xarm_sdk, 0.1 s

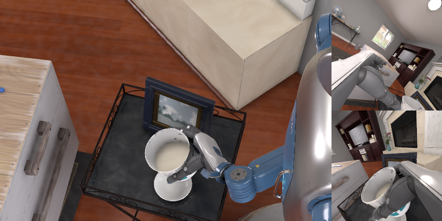R 469 -211 617, 79 -1 -61, 9 -99 13, 136, tips 18 -12 176, 29 153 175, 4 141 178, -18 139 173, -39 137 151. L 492 134 766, 15 -97 -17, -96 -10 -26, 136, tips 21 15 175, 30 -148 177, 6 -149 178, -18 -150 173, -40 -147 146. Camera 315 590 2186, 11 -52 -85, -99 -16 -3
right.set_servo_cartesian([468.8, -210.5, 616.5, 167.7, -51.4, 14.6])
right.set_gripper_position(850)
right.move_thumb(18.3, -11.7, 175.9)
right.move_index(29.5, 152.7, 175.2)
right.move_middle(4.2, 140.6, 177.9)
right.move_ring(-17.9, 138.6, 172.9)
right.move_little(-38.8, 137.1, 151.0)
left.set_servo_cartesian([491.9, 133.7, 765.5, -123.4, -71.8, -139.1])
left.set_gripper_position(850)
left.move_thumb(21.3, 15.4, 175.3)
left.move_index(29.9, -148.4, 177.0)
left.move_middle(5.6, -149.0, 177.9)
left.move_ring(-17.8, -149.9, 172.6)
left.move_little(-39.9, -147.0, 145.9)

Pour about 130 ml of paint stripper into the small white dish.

right.set_servo_cartesian([431.0, -217.1, 618.0, 163.2, -43.9, 15.5])
right.set_gripper_position(761)
right.move_thumb(21.7, 20.6, 181.0)
right.move_index(29.5, 132.3, 180.7)
right.move_middle(5.6, 129.3, 177.7)
right.move_ring(-17.6, 135.4, 173.3)
right.move_little(-39.1, 139.4, 149.8)
left.set_servo_cartesian([491.9, 133.6, 765.5, -123.4, -71.7, -139.1])
